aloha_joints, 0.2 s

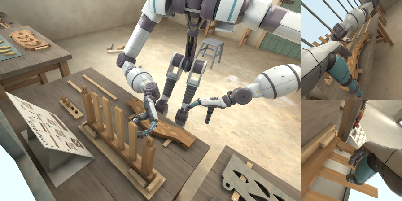R joints 35 25 -53 110 -43 -39 -14, 690 21 886, 95 -29 -13, 29 96 4, 34, tips 22 31 154, 34 85 154, 9 85 155. L joints 54 86 -88 131 10 1 23, 371 232 819, 28 -23 -93, -32 89 -32, 119, tips 21 14 152, 33 -129 154, 9 -130 154. Torso joints 509. Base. Camera 1083 277 1465, -69 -33 -65, -49 87 7
[0.945, 1.493, -1.542, 2.292, 0.181, 0.009, 0.409, 1.00, 0.021, 0.014, 0.152, 0.033, -0.129, 0.154, 0.009, -0.130, 0.154, 0.613, 0.438, -0.928, 1.923, -0.750, -0.674, -0.238, 0.29, 0.022, 0.031, 0.154, 0.034, 0.085, 0.154, 0.009, 0.085, 0.155, 0.509, 0.000, 0.000, 0.000]

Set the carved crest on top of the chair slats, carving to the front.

[0.827, 1.442, -1.395, 2.334, 0.134, -0.159, 0.519, 1.00, 0.021, 0.013, 0.152, 0.032, -0.130, 0.154, 0.008, -0.130, 0.154, 0.606, 0.474, -0.912, 1.978, -0.634, -0.755, -0.261, 0.29, 0.021, 0.031, 0.154, 0.034, 0.086, 0.154, 0.009, 0.086, 0.155, 0.509, 0.000, 0.000, 0.000]
